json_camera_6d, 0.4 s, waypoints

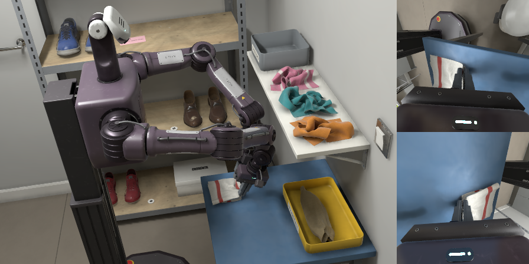R 163 225 1729, -30 72 62, -95 -18 -26, 2. L 151 170 1809, -27 88 39, 95 17 26, 4. Base. Camera 1207, -9 -82 -57
{"right": {"position": [0.163, 0.225, 1.729], "rotation": [0.076, 0.666, -0.742, -0.950, -0.179, -0.258], "gripper": 0.002}, "left": {"position": [0.151, 0.170, 1.809], "rotation": [-0.158, -0.440, 0.884, 0.951, 0.174, 0.256], "gripper": 0.004}, "base": [0.000, 0.000, 0.000]}

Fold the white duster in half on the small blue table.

{"right": {"position": [0.163, 0.224, 1.728], "rotation": [0.075, 0.666, -0.743, -0.949, -0.180, -0.258], "gripper": 0.012}, "left": {"position": [0.152, 0.169, 1.809], "rotation": [-0.158, -0.440, 0.884, 0.951, 0.173, 0.256], "gripper": 0.012}, "base": [0.000, 0.000, 0.000]}
